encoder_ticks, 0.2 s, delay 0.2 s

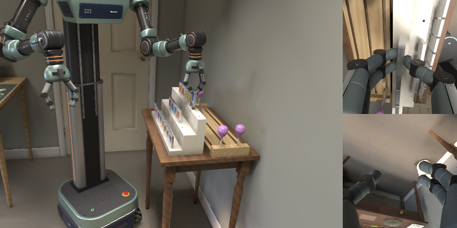R joints -9 32 121 30 -96 -74, 411 -338 265, 21 0 -98, 0 100 0, 56, tips 0 -37 145, 12 36 146, -12 36 146. L joints 26 -3 84 -6 -108 60, 555 230 266, 3 5 -100, -50 -87 -6, 5, tips 0 12 145, 12 -10 147, -12 -11 146. Torso joints 928. Base. Camera 1377 -703 630, -67 65 -37, 68 73 6
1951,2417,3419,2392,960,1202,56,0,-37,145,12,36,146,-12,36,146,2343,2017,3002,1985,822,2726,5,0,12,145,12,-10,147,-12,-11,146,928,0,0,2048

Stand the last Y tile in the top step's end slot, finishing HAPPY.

1950,2418,3420,2392,960,1202,57,0,-37,145,12,37,146,-12,37,146,2351,2022,2962,1996,838,2760,0,0,2,141,12,-1,143,-12,-3,143,928,0,0,2048
